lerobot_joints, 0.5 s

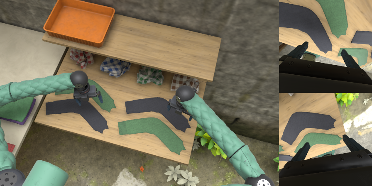R joints 93 63 -93 115 -89 89 -116, 692 -335 184, -1 0 -100, -20 -98 0, 110. L joints 67 48 -68 120 85 -92 87, 645 144 134, -6 -18 -98, 33 -93 15, 110. Torso joints 648. Base. Camera -19 -317 1705, 45 13 -89, 28 -96 1
{"right_j1.pos": 92.9, "right_j2.pos": 62.9, "right_j3.pos": -93.4, "right_j4.pos": 115.4, "right_j5.pos": -89.4, "right_j6.pos": 88.6, "right_j7.pos": -115.7, "right_grip.pos": 100, "left_j1.pos": 66.7, "left_j2.pos": 48.4, "left_j3.pos": -68.4, "left_j4.pos": 120.3, "left_j5.pos": 85.1, "left_j6.pos": -92.4, "left_j7.pos": 87.3, "left_grip.pos": 100, "t1.pos": 648.1, "forward.pos": 0.0, "left.pos": 0.0, "turn_left.pos": 0.0}

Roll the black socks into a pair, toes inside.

{"right_j1.pos": 92.9, "right_j2.pos": 62.9, "right_j3.pos": -93.4, "right_j4.pos": 115.5, "right_j5.pos": -89.4, "right_j6.pos": 88.7, "right_j7.pos": -115.7, "right_grip.pos": 100, "left_j1.pos": 75.5, "left_j2.pos": 42.5, "left_j3.pos": -77.6, "left_j4.pos": 118.9, "left_j5.pos": 84.9, "left_j6.pos": -92.9, "left_j7.pos": 88.5, "left_grip.pos": 100, "t1.pos": 647.8, "forward.pos": 0.0, "left.pos": 0.1, "turn_left.pos": 0.0}
